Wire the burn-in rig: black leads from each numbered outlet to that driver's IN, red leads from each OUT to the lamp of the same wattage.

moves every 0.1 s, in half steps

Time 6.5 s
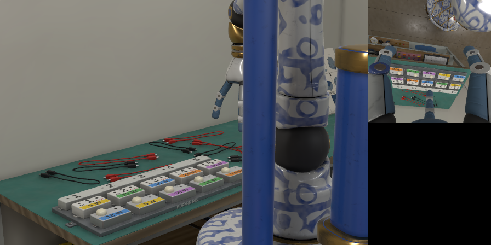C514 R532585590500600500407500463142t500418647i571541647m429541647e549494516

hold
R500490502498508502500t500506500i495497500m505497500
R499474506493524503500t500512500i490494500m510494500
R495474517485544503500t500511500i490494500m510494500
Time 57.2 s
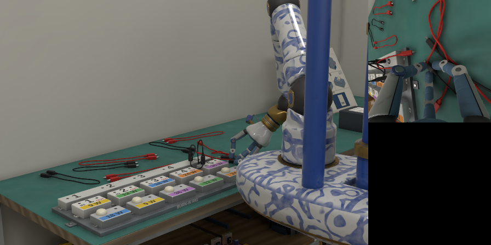C514 R539647707434575505574567494016t500483646i515507646m486507645e571523682

R511500498i504506501
R515500499t500499501i504506502m496505502
R515500499t500502499m496505502
R510502500t500503499m497505502
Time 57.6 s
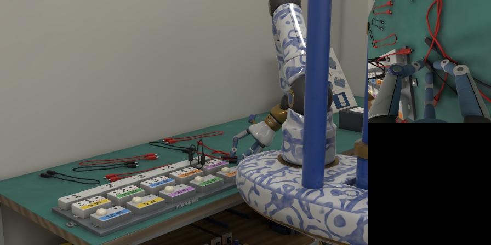C514 R542647707433574505574567494022t500480647i517508646m483508646e572523682

Rm497505502
Ri502506502
Rm498506502
Rt500503500i500503501m500503501
R500504500t500505500i497500501m503500501
R496504499i496499501m504500501
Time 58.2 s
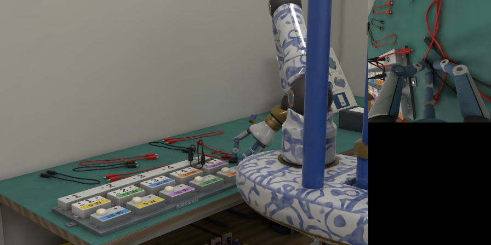C514 R542647707434575505574567494018t500484647i515507646m484507646e572523682

R496506499t500505500m504500501
Rt500505500i495499500m505499500
Rt500505500i495499500m504500500
R498504500t500505500m505500500
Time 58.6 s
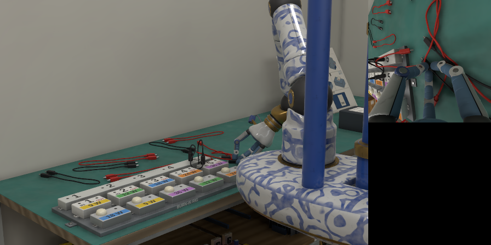C514 R541648707434575505574567494008t500489647i511504646m489504646e572523683

Rt500499500i500502501m502501501
Rt500504498i495500498m504500498
R502502498t500506496i492498496m506498496
R507500497
R513498495
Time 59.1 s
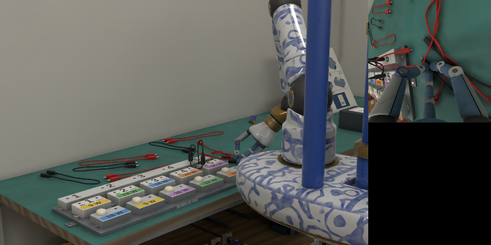C514 R542648707434575505574567494003t500491646i509504646m491503645e572523683

R518500493m504499499
R518500493t500504499i496498498m504499499
R513500495i496499498
hold
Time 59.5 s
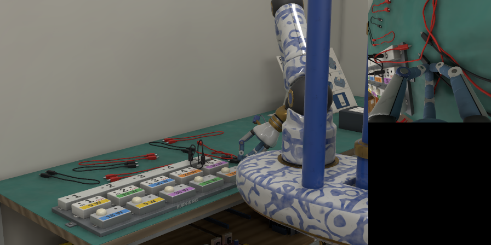C514 R545647705434575505574567494000t500492645i507503645m493504645e573523683

Rt500502501i499500502m501500502
R502500500t500503501
Ri498499501m502499501
Rt500505500i495498500m504497500
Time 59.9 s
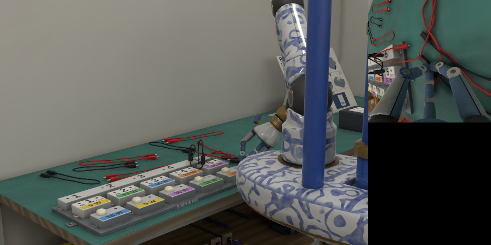C514 R546647705434575505574567494000t500493647i508504647m493504647e574523683

Rt500507499m505497499
Ri494497499m506497499
Rt500499498i499500499m501500499
R498500500t500494498i504503498m496503499
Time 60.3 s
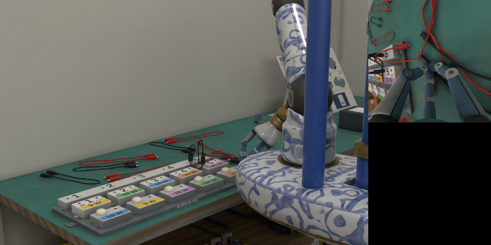C514 R546647705434575505574567494000t500493649i507503648m493504648e574523682

R498498500t500489498i511507497m491506499
R500498500502500509500t500490499i512509497m491505499
R502498502503502517500i509506499
R504500503502504519500i503502501m496502500
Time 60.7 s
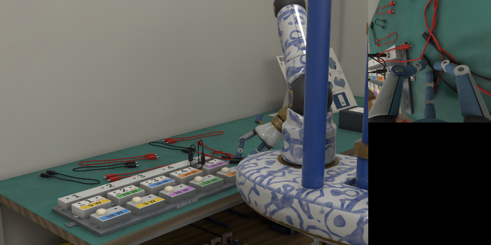C514 R545647705429571506570571495020t500482647i516510644m486508646e576524684

R500500500501504516500t500499500i501500502m497502500
R492500500502502511500m497503501
R482504500501500506500i500500502
R475504501m497503501
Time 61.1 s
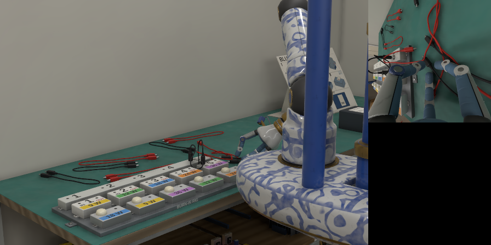C514 R544647706424564508564576494021t500481647i517510646m484508646e579527686

R475506501m497504501
R479506502
R487506502
R492506500
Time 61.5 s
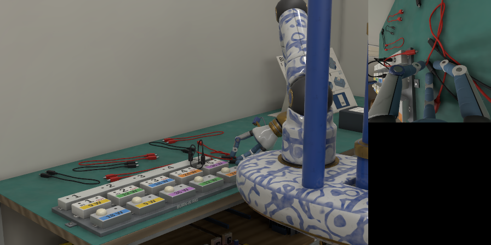C514 R540647706424564508564577494020t500481647i515508647m483508646e577528687

Ri502502501m498504502
Ri502503501m498505502
hold
Ri502504501
Rt500503500i498501501m501503502
R494506499498508500500t500505500i496499500m503500501
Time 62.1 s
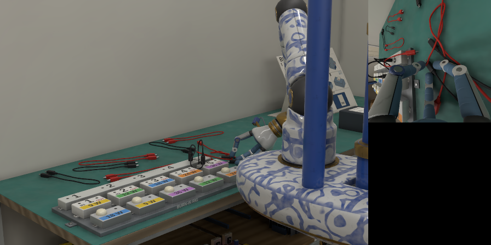C514 R540647706424564508564577494020t500482647i515508646m484508646e577528687

R491508496498514498500t500505500m504500501
R493510496500510498500t500505500i495499500m504499501
R495508497500504500500t500505500i495500500m504500501
R496508499t500506500i499503501m499503501
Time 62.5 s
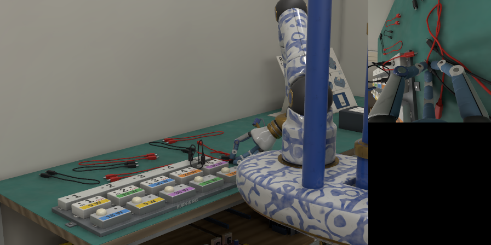C514 R539648706425565513564576490011t500486648i513504647m488504646e577527686

Rt500507499i500504500
Rt500506497i494500498m506500498
Rt500512493i485495493m514495493
Rt500519488i476490486m523490486
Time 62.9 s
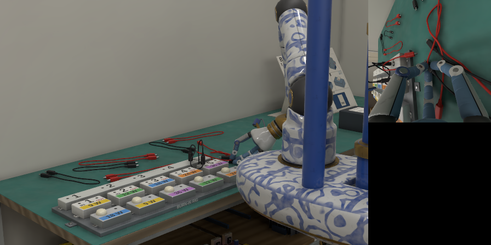C514 R539648706425564513563577489007t500489647i512503646m489503646e577528687

Rt500523485i472488480m527488481
Rt500522486i473488481
Rt500521487
Rt500520488m526489482
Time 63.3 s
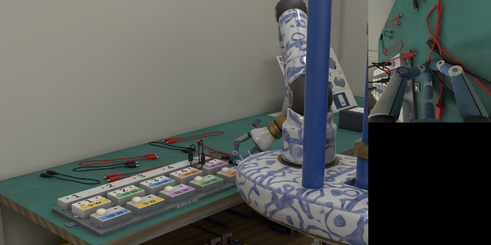C514 R539648706424564513563577490005t500491646i511502646m489502645e577528687

R498504498t500514492i480492488m520492488
R498500498t500503497i492499496m508499496
R498500500t500494502i501504501m499504501
Rt500492502i502505501m498505501
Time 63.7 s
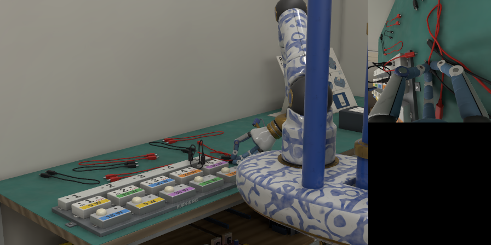C514 R539648706425564513563577489006t500492644i512503646m488503646e577528686

Rt500491503i501506501m498505501
Rm499506501
Rt500499500i501506501
Rm499506501
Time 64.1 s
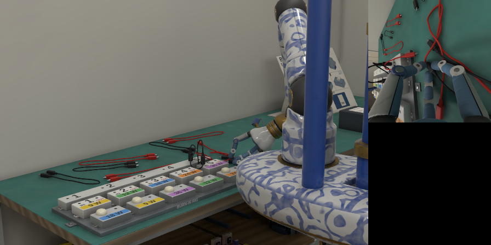C514 R539648706425564513564576489013t500484647i513505646m487505646e577527686

Rt500502500i501507501
R505502497t500501500m499507502
R511500496i501507501
R518500493i500507501m499507502
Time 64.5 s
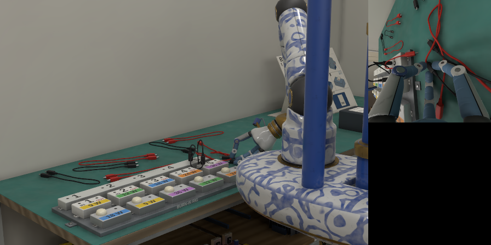C514 R540647705425564513564577490014t500485647i514507646m487507646e577527686

R520502492i500507501
R522502492
R520504492m499506501
R514504493
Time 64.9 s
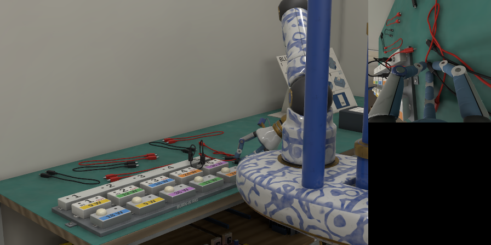C514 R543647704424564513563577490014t500485647i514507646m487507646e579527686

R509504496i499506501
Rm499507502
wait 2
Rt500496500i503509501m494509502
Ri503510501m493510502
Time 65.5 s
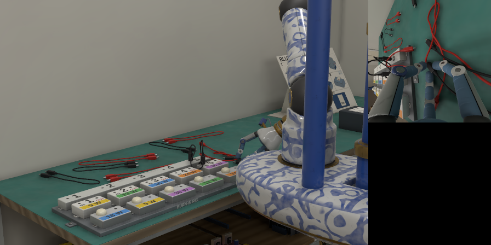C514 R544647704424564513563577490015t500484647i514507647m487507646e580527686

R502502498i504510501m493510502
Ri504510501m493510502
Ri505510502m493510502
Ri505509502m493509502
Rm493509502
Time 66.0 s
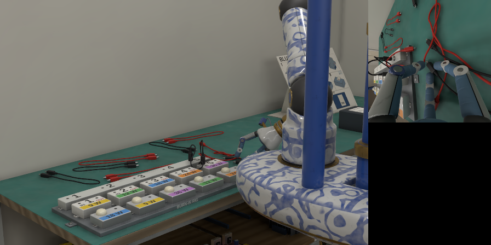C514 R544647704424564513563577490021t500481647i515510646m484510645e580527686

hold
R504506499i505509502m493509503
R506506499
R508506500i506509503
Rm494509504
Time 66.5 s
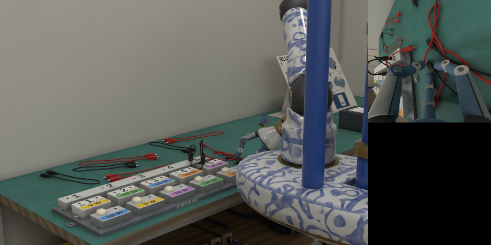C514 R545647704424564513563577490023t500481647i516510646m482510646e580527686

hold
hold
Rt500504500i499500502m502501502
R504508499i498499501m504499501
Rt500504500i497498501m505499500
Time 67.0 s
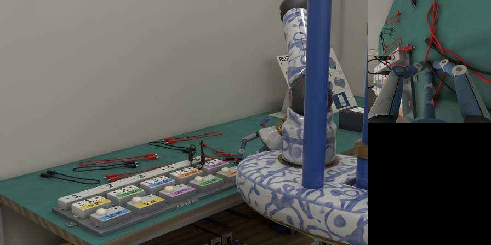C514 R546647703425564513563577489018t500484647i516507647m484506647e580527686

Rt500506497i492498497m509498496
Rt500501500i497501500m503502500
Ri497502500m501502500
R500498498t500498501i498503501m500503501
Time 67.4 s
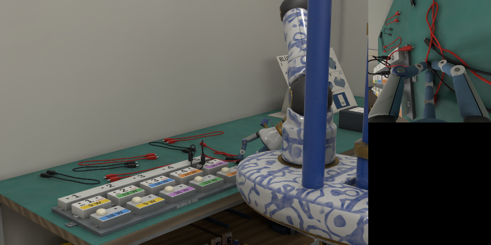C514 R546647703425565513564576489012t500486647i514505646m488506646e580527686

R500496500i498503500m500503501
R504492499i497503500m500503501
R510490500
R518488500i498501500
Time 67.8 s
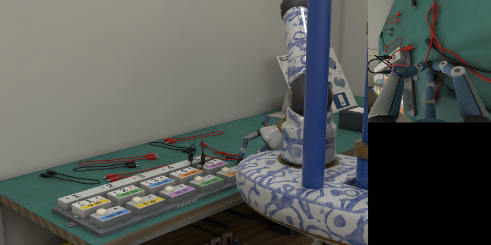C514 R546646703425565513564576489015t500485647i513509647m487509647e581526685

R524490501
R527492499i498500499
R527494499m501499499
R518498500i498499499
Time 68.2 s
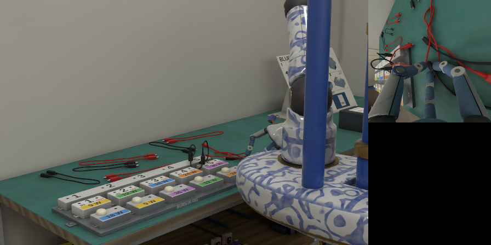C514 R552644703425565513564576489015t500485647i512509647m486509647e583525684

R508500502m502499499
R502500500i499498499m502499499
hold
Rm502499499
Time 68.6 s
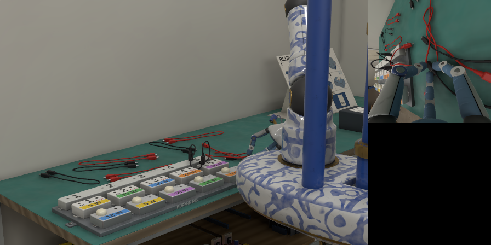C514 R553644703425565513564576489014t500485647i513507647m487508647e584525684

Rm502499499
R498500500
R492500500m503499499
R481500502
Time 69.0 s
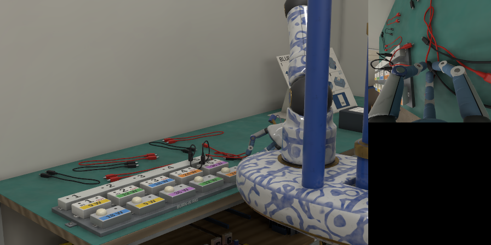C514 R552644704425565513564576489014t500485647i513507647m487507647e584525684

R471500502m503499499
R465502503
R464504505
R464506505
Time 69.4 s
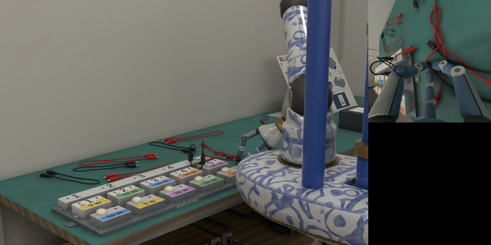C514 R544645704425565513564576489013t500485647i513507647m487507646e580525684

R473508503
R484510501
Rm502499500
R498504500i498500499
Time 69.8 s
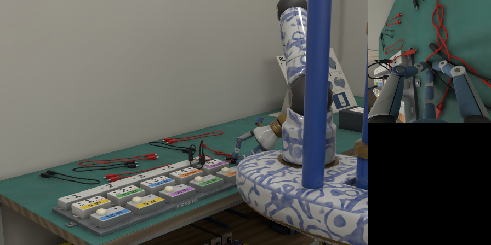C514 R541647705425565513564576489013t500485647i513507647m487507647e578526685

hold
hold
hold
Rm502500499
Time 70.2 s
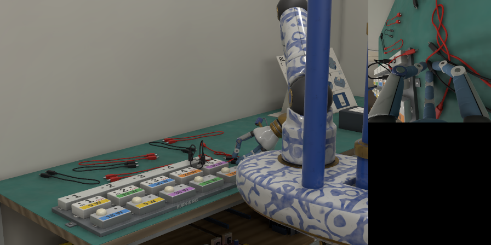C514 R541647704425565513564576489013t500485647i513507647m487507647e578526686

Rt500496500i501502499m498502499
Ri502502499m497503499
R500498500i502502499m497503499
Ri502501500
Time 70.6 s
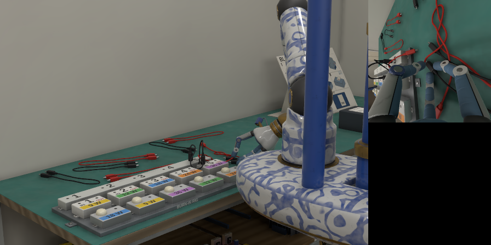C514 R541647705425565513564576489020t500482647i515509645m485509646e578526686

R500494500i502501501m499500500
R500488500i501500501m499500501
R498476502499504496500
R495464503496510487500
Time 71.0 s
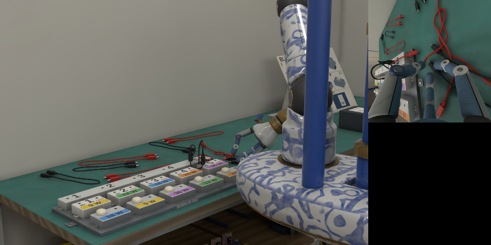C514 R541643705427567514565575487021t500481646i516509646m484510647e577523683

R484454509495512476500
R470448518494508470500
R458454528492506470500
R448468536490504467500
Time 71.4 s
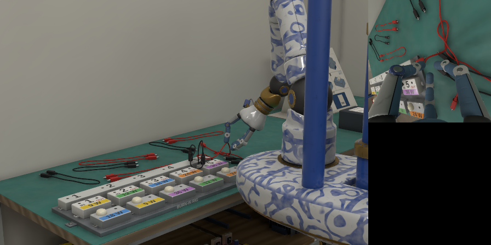C514 R535634709443581514578559480021t500481646i516509646m484510647e569510668

R439490539490504467500
R435512540492506468500
R436532536492506470500
R443548531491506472500
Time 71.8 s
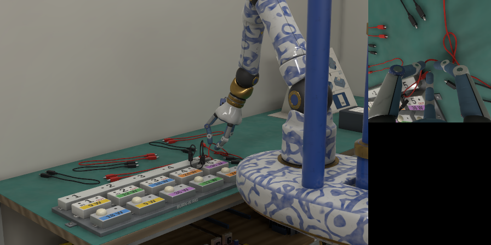C514 R522638717464593510589538474021t500481646i516509646m484510647e554512665

R457552522493506476500
R473546511496504481500
R489532502496502487500
R498516500
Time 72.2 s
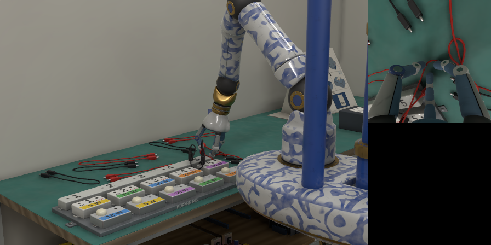C514 R517646720476597507592525471021t500481646i516509646m484510647e540520667

R500506500
hold
hold
hold
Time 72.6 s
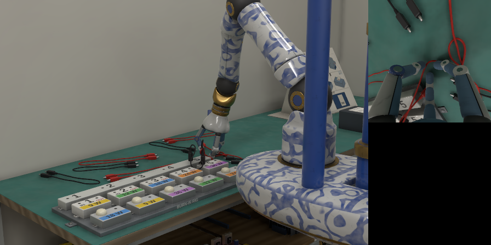C514 R517647720476597508592526471021t500481646i516509646m484510647e540521667

hold
hold
R502498502t500494500i505503500m495502500
R502496502t500489500i510506500m490505500
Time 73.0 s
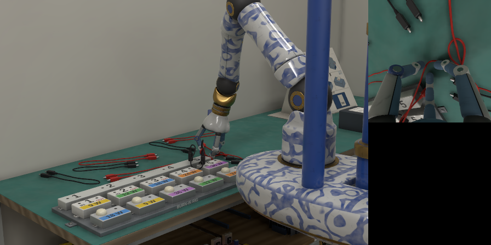C514 R517647720476597507592526471026t500478647i518510646m482510647e540521667

R504494503t500489500i510506500m490506500
R504492503m493504500
R504494503
R504496501
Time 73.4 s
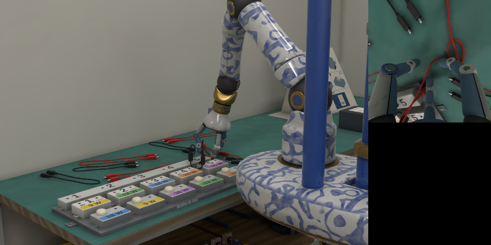C514 R518645720475597508592526471045t500469647i526515646m473515647e540520667

R502498500
hold
hold
hold
R507482497501498504500t500505500i496497500m505497500
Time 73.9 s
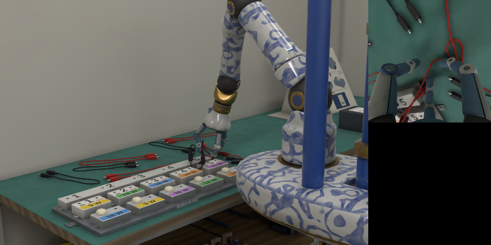C514 R518645720475597507592526471045t500469647i526515646m473515647e540520667

R516466493502498509500t500511500i491495500m510494500
R536458485503496515500t500505498i494496498m507496497
R556460475504494521500t500501500i499500500m502499500
R579470463505492525500t500503500i497499500m503499500e592464498
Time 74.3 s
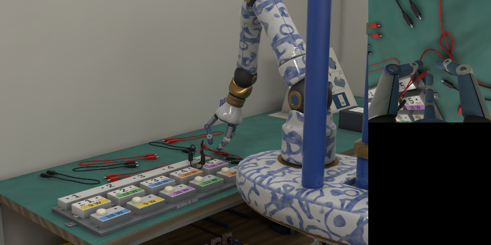C514 R527637716463593509589538476031t500476646i520512646m480511646e552512665

R595482456506490530500t500506499i494496498m507496498e595476505
R595494454508490530500t500514495i483490492m517490492e587490513
R588502457508490530500t500501501i499499501m501499501
R569514463507492528500t500503499i497498499m504498499
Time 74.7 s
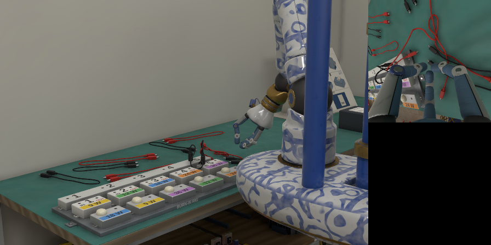C514 R546635707443582511580558484012t500484645i511506643m489506644e571509667

R549524469505492525500t500495503i507504504m492505504
R522526482505494517500i504503502m495503502
R499524494502496509500
R492516498501498504500
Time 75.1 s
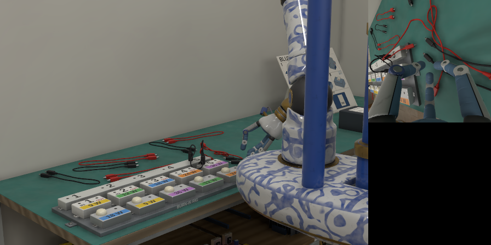C514 R549640703434575511574567488021t500481646i516510646m484509646e578515675

R496508501
hold
hold
R500500500
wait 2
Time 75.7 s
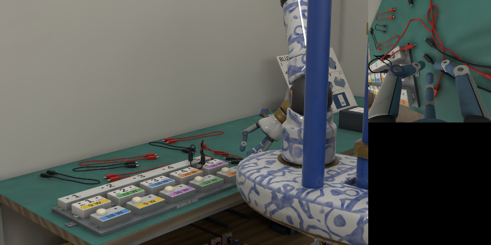C514 R549641704434574511573567488022t500481646i516510646m484510646e579516677

R475506505498498500500
R451512511498496500500
R453522509
R473528505
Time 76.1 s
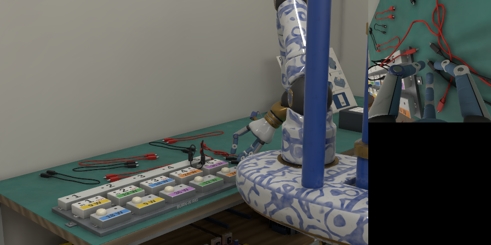C514 R541644705434575509574567489022t500481646i516510646m484510646e575519679

R489524502
R496518499
hold
Ri501501501
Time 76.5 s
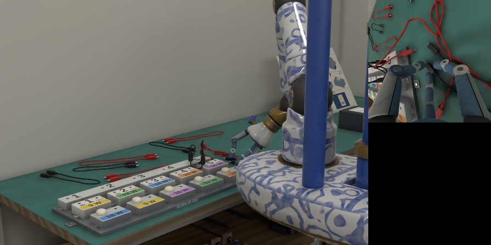C514 R540647705434575509574567489021t500481646i516508645m484508646e574521682

R498504500i501502501m499503501
Ri501503502
Rm498504502
R498504500t500503500i499502502m501502502
R498506500t500505500i496500501m503500501
R498510500t500505500m503500501
R498510500t500505500i495500501m504500501
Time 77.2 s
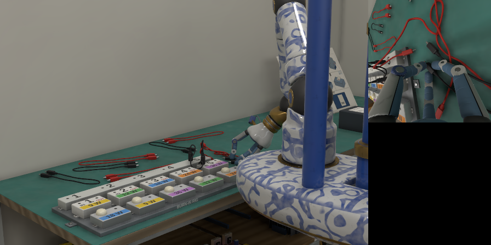C514 R540648705434575509574567489013t500485647i513504646m486505646e574522682

R498508500t500505500i496501501m504501501
Rt500505500i500504501m499504501
Rt500504498i494501498m506501498
Rt500512493i484495491m515495492
Rm516495492
